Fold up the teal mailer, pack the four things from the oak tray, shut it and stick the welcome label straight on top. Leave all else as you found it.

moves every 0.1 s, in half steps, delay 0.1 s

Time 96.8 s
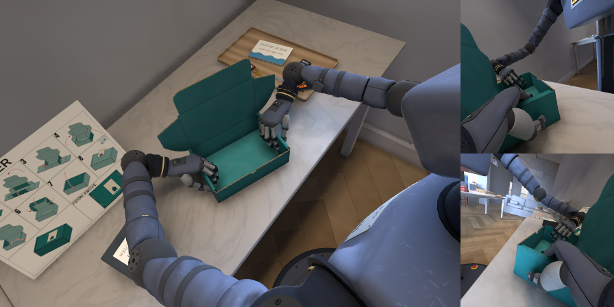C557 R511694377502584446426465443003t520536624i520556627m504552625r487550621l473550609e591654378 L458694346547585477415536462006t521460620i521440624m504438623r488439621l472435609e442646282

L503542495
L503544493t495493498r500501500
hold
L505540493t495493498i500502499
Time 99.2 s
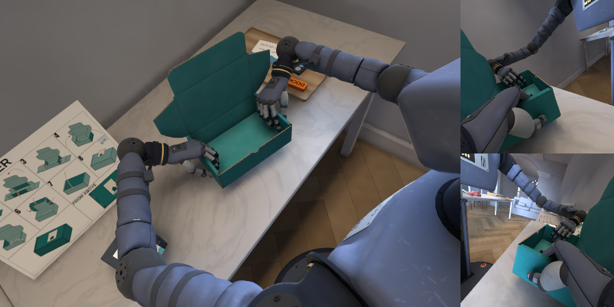C557 R512679386508584447431467436003t522536624i524556627m504552625r488549621l473550609e585645383 L462681351546587484417535456003t522459622i521440625m504442623r488441620l472439610e438644276

hold
L502502502502498498500
Ri504484494r500498499
R498502498 Lt497483493l499501500 B499500500
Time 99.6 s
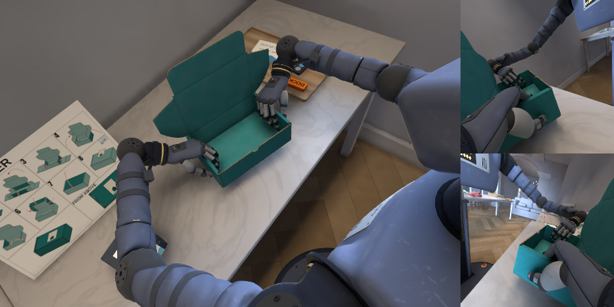C557 R512679386508584447431466436002t520536624i516555626m503552625r488549621l473550609e585645383 L462681351546587484418536456003t522459622i521440625m504443623r488441620l472439610e438644276

B490500500
B475500500
Rt495528488 B461500500
B453500501
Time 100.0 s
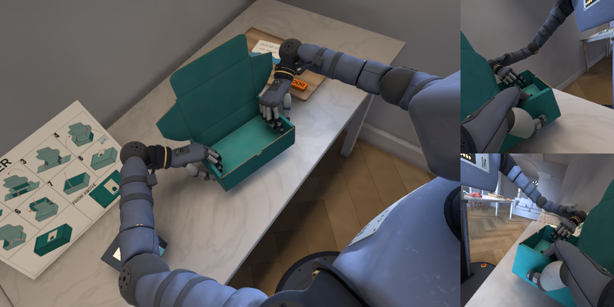C557 R515680382509584446431466436002t522536624i522555626m504551625r488548621l473550609e587645380 L465682347547587483418536456003t522459622i521440625m504442624r488441620l470440610e441644272

B454500501
B462500501
L495506507 B478500500
Lt498482492l501500500 B493500498
